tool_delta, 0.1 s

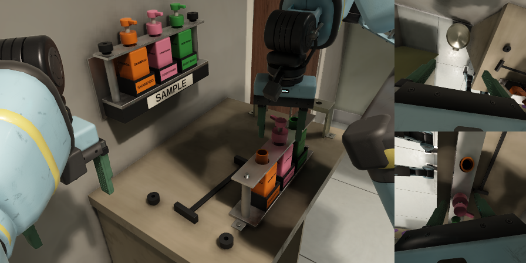R 151 376 571, 0 100 0, -97 0 26, 63. L -195 330 330, 0 100 0, 61 0 79, 110. Base. Camera 1309, -3 54 84, 100 6 0

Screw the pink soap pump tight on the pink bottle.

R500500500500500445500 L500500500 B500500500
